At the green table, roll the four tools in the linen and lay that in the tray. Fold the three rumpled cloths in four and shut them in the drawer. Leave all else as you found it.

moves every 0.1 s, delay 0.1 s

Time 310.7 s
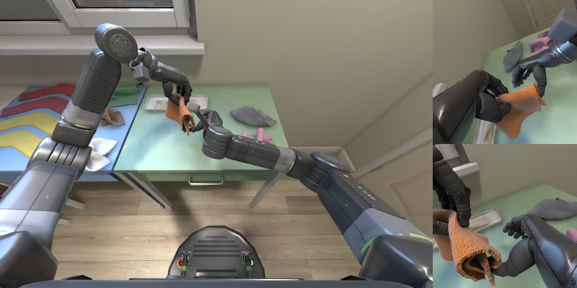C555 R485612348437564544557500582070t515505625i521589625m504589625r488590622l472591609e575601291 L473589351500600500414500450006t514460623i521440625m504438625r487443622l472443609e411584292 E500548

R489497493
R491498494
R493498495
R496498496
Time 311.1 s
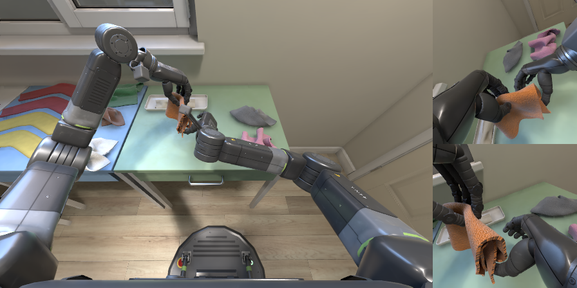C555 R481612346437564544557500582070t515505625i521589625m504589625r488590622l472591609e571602292 L473589351500600500414500450006t514460623i521440625m504438625r487443622l472443609e411584292 E500548

R498498497
hold
hold
hold
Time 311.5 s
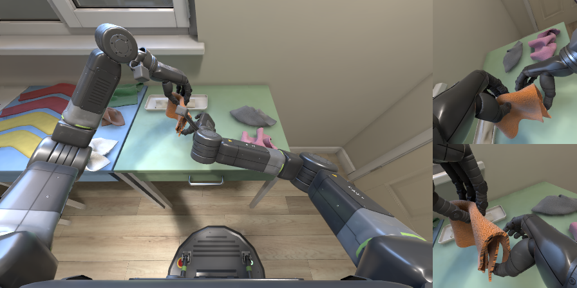C555 R480612345437564544557500582070t515505625i521589625m504589625r488590622l472591609e570602292 L473589351500600500414500450006t514460623i521440625m504438625r487443622l472443609e411584292 E500548

hold
hold
hold
hold
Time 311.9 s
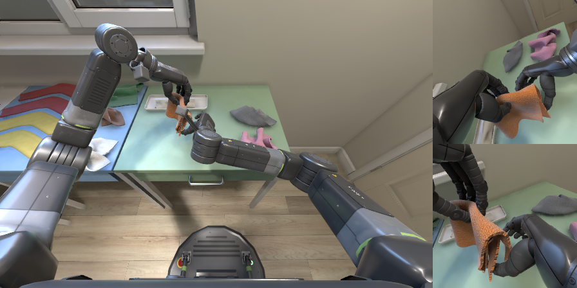C555 R480612345437564544557500582070t515505625i521589625m504589625r488590622l472591609e570602292 L473589351500600500414500450006t514460623i521440625m504438625r487443622l472443609e411584292 E500548

hold
hold
hold
hold
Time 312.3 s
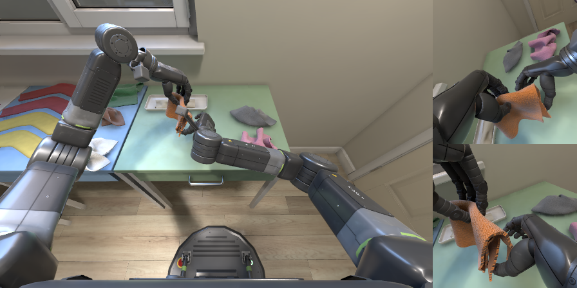C555 R480612345437564544557500582070t515505625i521589625m504589625r488590622l472591609e570602292 L473589351500600500414500450006t514460623i521440625m504438625r487443622l472443609e411584292 E500548

hold
hold
hold
hold
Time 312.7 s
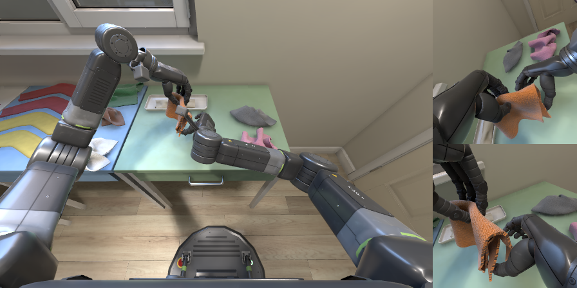C555 R480612345437564544557500582070t515505625i521589625m504589625r488590622l472591609e570602292 L473589351500600500414500450006t514460623i521440625m504438625r487443622l472443609e411584292 E500548

R501499499
hold
hold
hold
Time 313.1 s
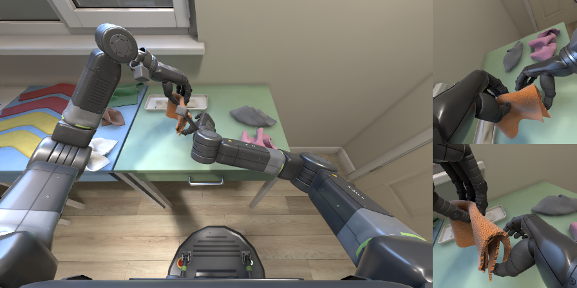C555 R480612345437564544557500582070t515505625i521589625m504589625r488590622l472591609e570602292 L473589351500600500414500450006t514460623i521440625m504438625r487443622l472443609e411584292 E500548

hold
hold
hold
hold
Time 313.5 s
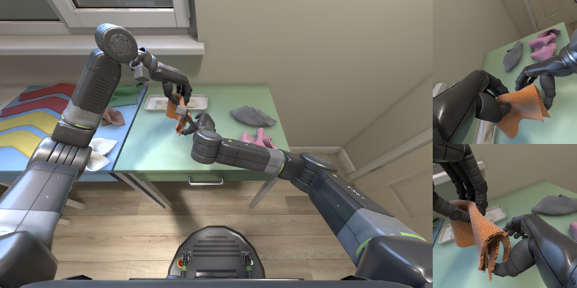C555 R480612345437564544557500582070t515505625i521589625m504589625r488590622l472591609e570602292 L473589351500600500414500450006t514460623i521440625m504438625r487443622l472443609e411584292 E500548

hold
hold
R507500502
R515501505
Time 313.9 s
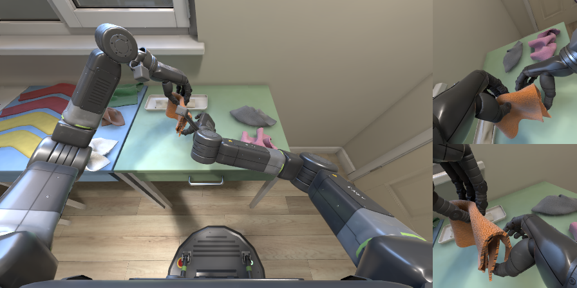C555 R480612345437564544557500582070t515505625i521589625m504589625r488590622l472591609e571602291 L473589351500600500414500450006t514460623i521440625m504438625r487443622l472443609e411584292 E500548

R524503509e523496498
R530503510
R533504510
R533505507i500499500r500498500l500499500
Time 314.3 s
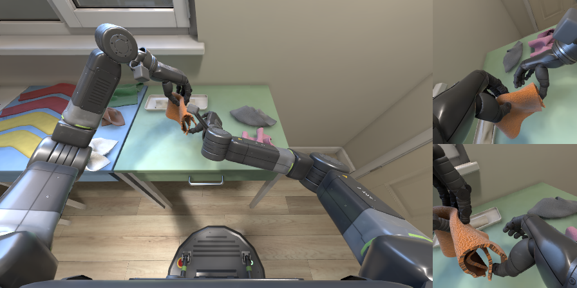C555 R489613349437564544557500582070t515505625i521589625m504589625r488590622l472591609e581601290 L473589351500600500414500450006t514460623i521440625m504438625r487443622l472443609e411584292 E500548

R531504503499498498500m500499500r500499500l501500500e529494492
R528502500500496495500t500502500i500498500m500497500r500498500l500499500e528490495
R520500495500493491500t501504500i500498500m500499500r500495500l500495500
R512499489500491488500t500501500i500497500m500498500r500499500l500497500
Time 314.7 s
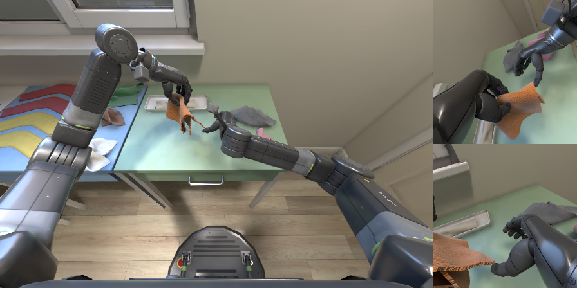C555 R501615351439567541554498584067t515506624i521588625m504588625r488588622l472589609e592598287 L473589351500600500414500450006t514460623i521440625m504438625r487443622l472443609e411584292 E500548

R506496486501491486500t500501500i500498500r500496500l500497500
R505496485501491486500t500506500i500496500m500497500r500495500l500497500
R505496486502491486500t500503500i500497500m500496500r500498500l500499500
R505497486502491486500t500504500i500497500m500498500r500499500l500499500
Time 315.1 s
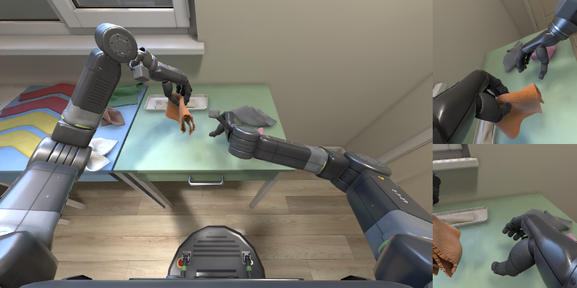C555 R505615345448578535541488590060t515510625i521584625m504585625r488582622l472584609e596593288 L473589351500600500414500450006t514460623i521440625m504438625r487443622l472443609e411584292 E500548

R505497486503492487500t500501500i500498500m500498500e506487504
R506497486503492487500t500502500r500497500l500498500
R505496485503492488500t500506500i500496500m500497500
R505497485504493488500t500504500i500496500m500495500r500497500l500497500
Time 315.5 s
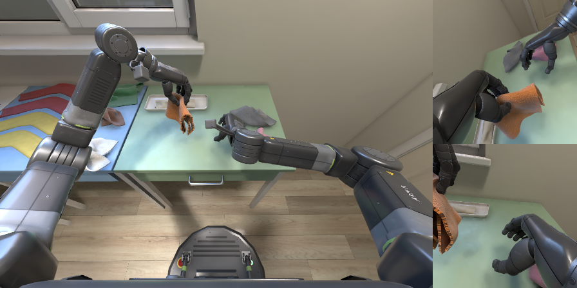C555 R507614340459585533527477594055t515512625i521582625m504583626r488581622l472583609e598589290 L473589351500600500414500450006t514460623i521440625m504438625r487443622l472443609e411584292 E500548

R505498485504493487500i500498500m500498500
R505497486505493487500t500507499i500496500m500497499r500497500l500497500
R505497485505493488500t500499500i500499500m500499500
R505498485506494489500t500503500i500497500m500498500r500497500l500497500
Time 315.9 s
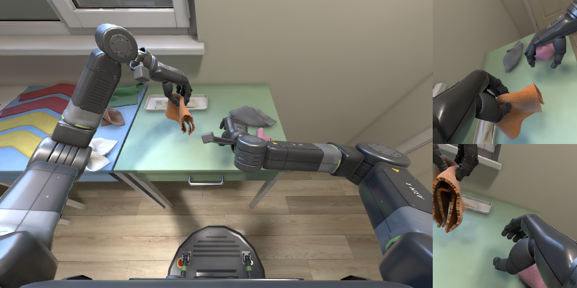C555 R509614334471589535513468594044t515519624i521577625m504579625r488578622l472580609e599586290 L473589351500600500414500450006t514460623i521440625m504438625r487443622l472443609e411584292 E500548

R504497486506495490500t500500501m500498500e502493502
R504498488505496492500t500502500i500499500m500499500r500498500l500498500e501494502
R503498491504497494500t500506499i500497500m500498500
R503499493503498495500t500501500i500499500m500499500
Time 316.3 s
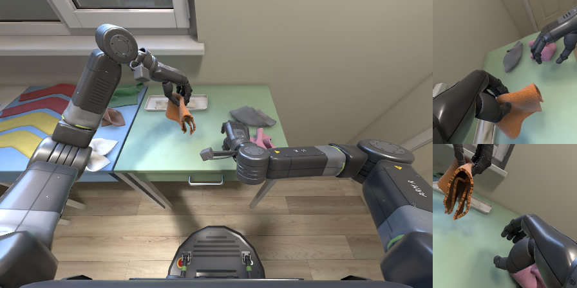C555 R512613329480590540502460592042t515519625i521575625m504577625r488575622l472577609e600585291 L473590351500600500414500450006t514460623i521440625m504438625r487443622l472443609e411585292 E500548

Rt500499500m500497500
R500499498m500498500
hold
R500499499
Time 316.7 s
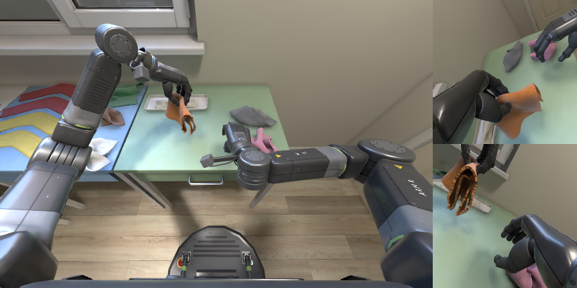C555 R512613328483589541500458591039t515520624i521574625m504574625r488575622l472577609e600585291 L473589351500600500414500450006t514460623i521440625m504438625r487443622l472443609e411584292 E500548

hold
hold
hold
hold
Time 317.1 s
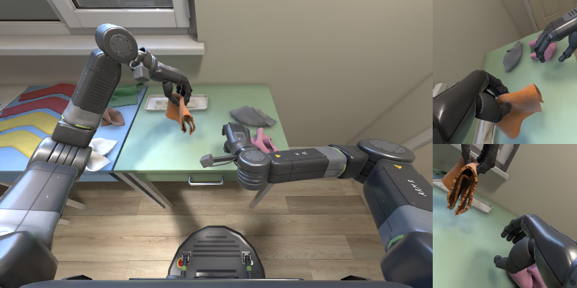C555 R512613328483589541500458591040t515520624i521574625m504574625r488575622l472577609e600584291 L473589351500600500414500450006t514460623i521440625m504438625r487443622l472443609e411584292 E500548

hold
E493500
E475501
E446502
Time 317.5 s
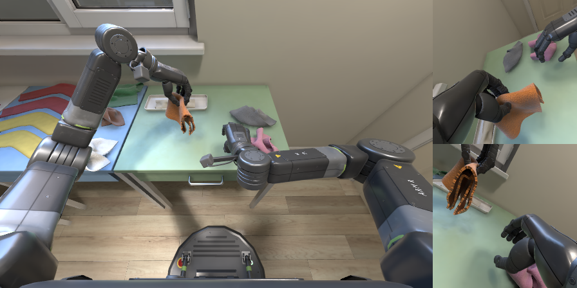C555 R511613328482589541499458591040t515520624i521574625m504574625r488575622l472577609e599584292 L472589350500600500414500449006t514460623i521440625m504438625r487443622l472443609e410584291 E499548

E414502
E383503
E358503
E342504
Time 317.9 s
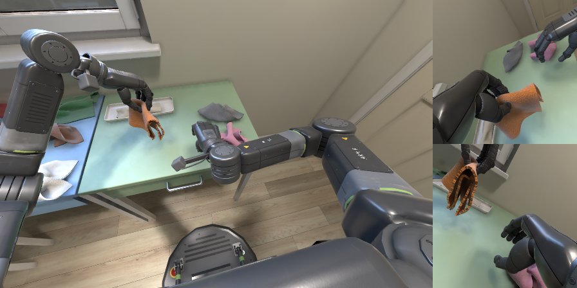C555 R476613325469589533468458585040t515520624i521574625m504574625r488575622l472577609e571584321 L431589332500600500437500422006t514460623i521440625m504438625r487443622l472443609e394584255 E479548

E336504
E338504
E350503
E373503
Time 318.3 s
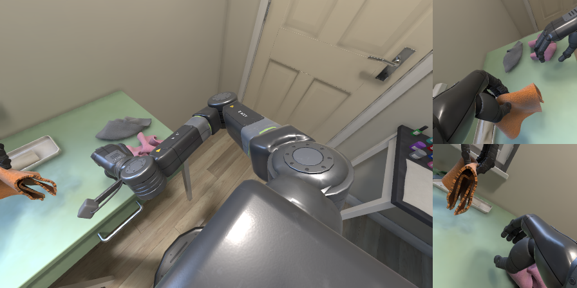C553 R422614287456589506422458547040t515520624i521574625m504574625r488575622l472577609e499585342 L382590264500600500499500400006t514460623i521440625m504438625r487443622l472443609e401585181 E441549

E402502
E437502
hold
hold
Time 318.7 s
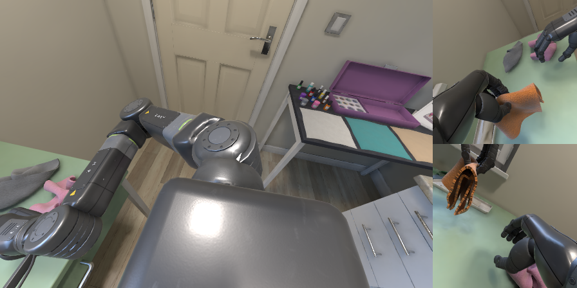C551 R406614249457589488410458512040t515520624i521574625m504574625r488575622l472577609e454586331 L378590214500600500538500408006t514460623i521440625m504438625r487443622l472443609e428585144 E418550

hold
hold
hold
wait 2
B494501500
